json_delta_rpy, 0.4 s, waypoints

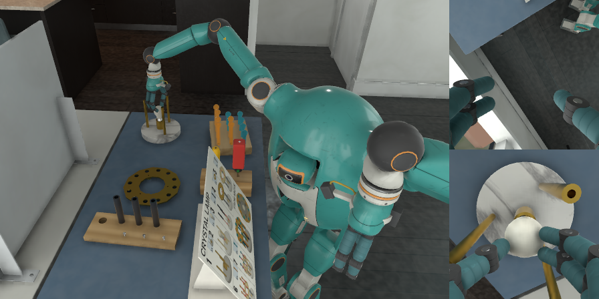R 204 -735 142, -1 0 -100, 94 34 -1, 28, tips 0 -23 145, 12 23 146, -12 21 146. L 399 356 413, 1 0 -100, -96 -28 -1, 60, tips 0 39 145, 12 -38 146, -12 -38 146. Base. Camera 829 516 933, -50 -62 -60, -79 62 2

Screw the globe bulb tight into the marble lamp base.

{"right": {"position": {"x": 1.2, "y": 1.6, "z": -2.0}, "rotation": {"roll": 0.2, "pitch": -0.2, "yaw": -50.4}, "grip": 0.11, "thumb": {"thumb_x": 0.0, "thumb_y": 6.2, "thumb_z": -1.6}, "index": {"index_x": 0.0, "index_y": -3.4, "index_z": -0.8}, "middle": {"middle_x": 0.0, "middle_y": -1.8, "middle_z": -0.5}}, "left": {"position": {"x": 0.4, "y": -0.7, "z": 0.1}, "thumb": {"thumb_x": 0.0, "thumb_y": 0.0, "thumb_z": 0.1}, "index": {"index_x": 0.0, "index_y": -1.0, "index_z": 0.5}, "middle": {"middle_x": 0.0, "middle_y": -1.0, "middle_z": 0.5}}, "base": {"forward": 0.0, "left": 0.2, "turn_left": 0.0}}
